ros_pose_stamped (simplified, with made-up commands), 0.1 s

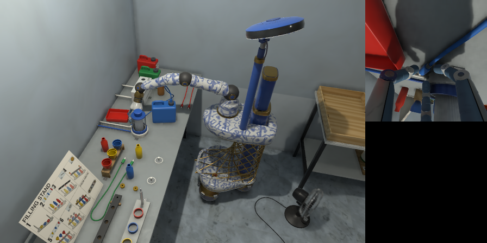R 703 226 29, 10 48 -87, -94 34 8, 37, tips 0 -26 147, 23 13 147, -23 13 147. Base. Camera 96 1620 1415, 13 -72 -68, -98 -21 3
pose: {position: {x: 0.7033, y: 0.2259, z: 0.0289}, orientation: {x: -0.548, y: 0.798, z: 0.175, w: 0.183}}
gripper: {position: 0.0367}
thumb: {thumb_x: 0.0000, thumb_y: -0.0260, thumb_z: 0.1465}
index: {index_x: 0.0227, index_y: 0.0132, index_z: 0.1470}
middle: {middle_x: -0.0232, middle_y: 0.0134, middle_z: 0.1465}
base: {forward: 0.0000, left: 0.0000, turn_left: 0.000}

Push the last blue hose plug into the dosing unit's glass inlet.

pose: {position: {x: 0.7030, y: 0.2254, z: 0.0245}, orientation: {x: -0.548, y: 0.798, z: 0.174, w: 0.183}}
gripper: {position: 0.0369}
thumb: {thumb_x: 0.0000, thumb_y: -0.0263, thumb_z: 0.1471}
index: {index_x: 0.0226, index_y: 0.0132, index_z: 0.1470}
middle: {middle_x: -0.0237, middle_y: 0.0135, middle_z: 0.1473}
base: {forward: 0.0000, left: -0.0002, turn_left: 0.000}
